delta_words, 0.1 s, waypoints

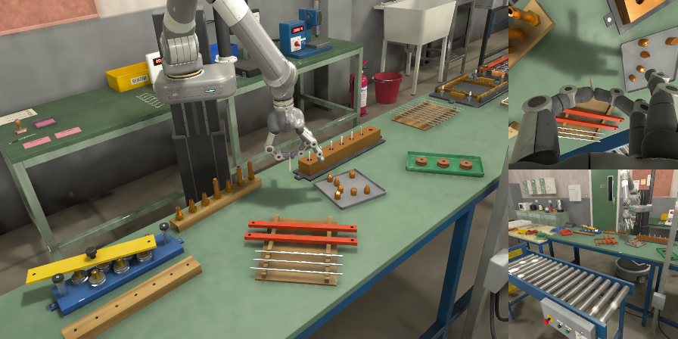R 59 643 1174, 6 100 0, 100 -6 8, 0, tips 0 -14 157, 30 95 177, 0 10 159, -30 94 176. Base. Camera 801, -4 50 87, 100 9 0

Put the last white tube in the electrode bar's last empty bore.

R right 53 up 6 away 57 tipaway 0 close 1t500505498i500500500m500492496r500500500 B500500501
